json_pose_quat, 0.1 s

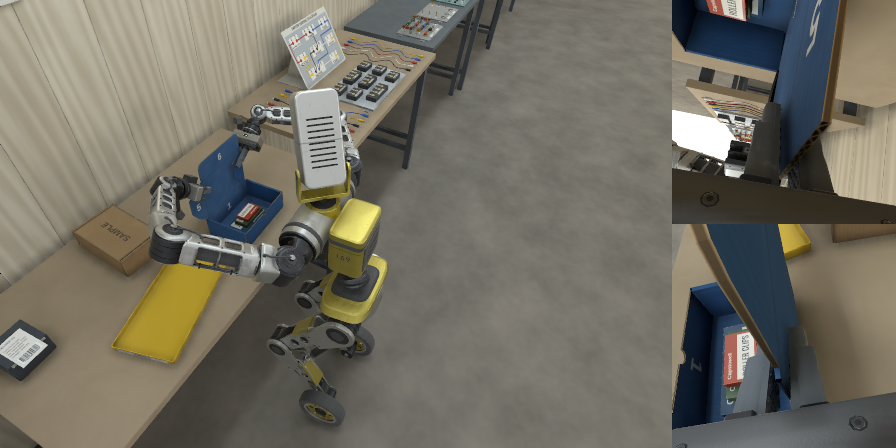R 476 -183 191, 2 85 -53, 100 -2 0, 9. L 485 -8 200, -3 -79 -62, 100 -3 0, 7. Base. Camera -345 850 1199, 26 -65 -72, -92 -40 3
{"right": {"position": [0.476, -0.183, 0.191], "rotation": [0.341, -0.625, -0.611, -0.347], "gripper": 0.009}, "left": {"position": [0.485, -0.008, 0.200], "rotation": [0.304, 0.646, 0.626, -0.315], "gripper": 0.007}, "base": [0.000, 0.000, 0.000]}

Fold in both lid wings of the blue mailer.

{"right": {"position": [0.477, -0.183, 0.191], "rotation": [0.339, -0.628, -0.608, -0.349], "gripper": 0.004}, "left": {"position": [0.486, 0.019, 0.222], "gripper": 0.013}}
